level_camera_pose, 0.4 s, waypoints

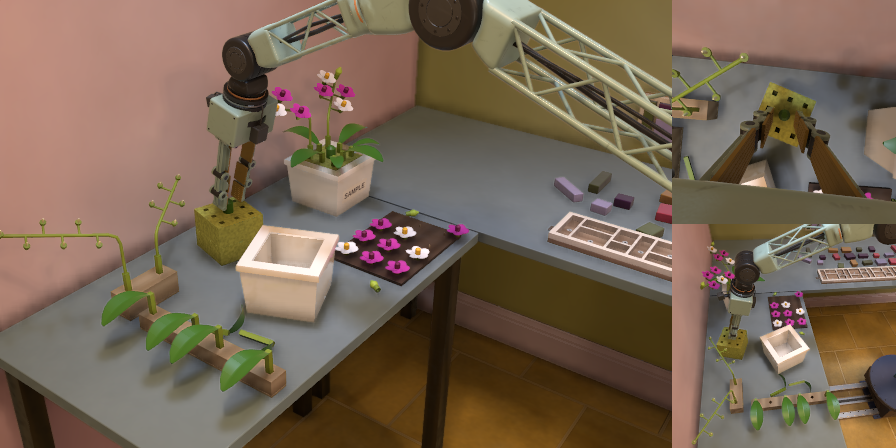R -226 786 1547, -20 97 16, 62 0 78, 42. Camera 921, 0 49 87, 100 -1 0
R444697637480597516562500578042

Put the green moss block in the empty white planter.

R443700637479596516562500578042
